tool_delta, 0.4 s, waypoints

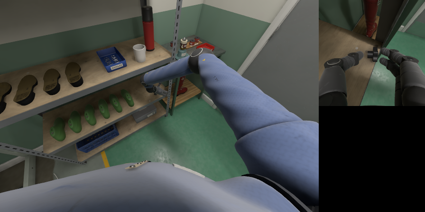R 38 830 768, 43 73 53, 79 -1 -62, 46, tips 0 -35 177, 15 34 178, -15 34 178. Base. Camera 1398, 0 82 58, 100 0 0

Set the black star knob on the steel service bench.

R504500514501500500500t500500500i500500500m500500500 B500500500
